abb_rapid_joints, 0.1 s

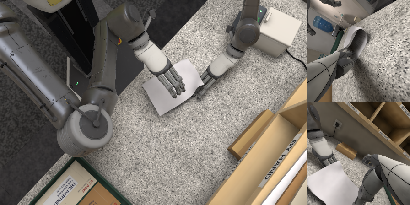R joints 72 24 -108 134 18 -116 137, 461 -1 143, 26 -4 -96, 95 -15 27, 104, tips 6 -36 117, 25 138 117, 7 138 117, -12 139 113. L joints 63 52 -106 80 -25 23 48, 605 163 -7, 36 -10 -93, 32 95 3, 39, tips 30 -105 101, 29 -155 104, 5 -165 110, -19 -156 105. Torso joints 850. Camera 623 -233 953, -15 17 -97, 75 66 -1
T_ROB_R: MoveAbsJ [72.4,24.5,-108.0,134.1,17.6,-115.9,137.1], vmax, fine, tool0;
T_ROB_R: g_MoveTo 103.7;
T_ROB_R: Set_thumb [6.0,-35.9,116.9];
T_ROB_R: Set_index [24.7,137.8,116.9];
T_ROB_R: Set_middle [6.8,137.7,117.1];
T_ROB_R: Set_ring [-11.7,138.5,113.0];
T_ROB_L: MoveAbsJ [62.9,51.6,-105.9,80.4,-25.4,23.4,47.7], vmax, fine, tool0;
T_ROB_L: g_MoveTo 39.2;
T_ROB_L: Set_thumb [30.5,-104.8,100.8];
T_ROB_L: Set_index [28.9,-155.1,104.4];
T_ROB_L: Set_middle [5.0,-165.4,109.7];
T_ROB_L: Set_ring [-18.8,-156.3,105.5];
Set_torso [850.0];

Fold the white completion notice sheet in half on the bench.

T_ROB_R: MoveAbsJ [72.8,24.6,-107.7,134.2,19.0,-115.5,137.0], vmax, fine, tool0;
T_ROB_R: Set_thumb [6.2,-36.2,116.7];
T_ROB_R: Set_ring [-11.6,138.7,113.6];
T_ROB_L: MoveAbsJ [63.4,51.4,-106.8,80.7,-25.9,22.2,48.3], vmax, fine, tool0;
T_ROB_L: g_MoveTo 37.4;
T_ROB_L: Set_thumb [30.6,-105.0,101.3];
T_ROB_L: Set_index [29.9,-151.6,108.0];
T_ROB_L: Set_middle [5.0,-165.4,109.6];
T_ROB_L: Set_ring [-18.8,-156.3,105.4];
